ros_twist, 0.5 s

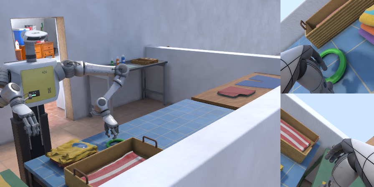R 542 -257 262, 17 0 -98, 98 0 17, 69, tips 12 9 134, 25 93 135, 7 94 135, -12 94 131. L 508 259 34, 0 0 -100, -100 0 0, 19, tips 16 -26 122, 17 -75 123, 7 -47 80, -11 -44 71. Base. Camera 1817 -759 810, -68 68 -28, 71 70 -3

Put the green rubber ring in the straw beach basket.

right_twist: {linear: {x: 0.000, y: 0.000, z: 0.000}, angular: {x: 0.00, y: 0.00, z: 0.00}}
right_gripper: {position: 0.069}
right_thumb: {thumb_x: 0.000, thumb_y: 0.000, thumb_z: 0.000}
right_index: {index_x: 0.000, index_y: 0.000, index_z: 0.000}
right_middle: {middle_x: 0.000, middle_y: 0.000, middle_z: 0.000}
right_ring: {ring_x: 0.000, ring_y: 0.000, ring_z: 0.000}
left_twist: {linear: {x: 0.001, y: 0.001, z: -0.039}, angular: {x: 0.02, y: 0.01, z: 0.00}}
left_gripper: {position: 0.019}
left_thumb: {thumb_x: 0.000, thumb_y: 0.000, thumb_z: 0.000}
left_index: {index_x: 0.000, index_y: 0.000, index_z: 0.000}
left_middle: {middle_x: 0.000, middle_y: 0.000, middle_z: 0.000}
left_ring: {ring_x: 0.000, ring_y: 0.000, ring_z: 0.000}
cmd_vel: {linear: {x: 0.000, y: 0.000}, angular: {z: 0.000}}
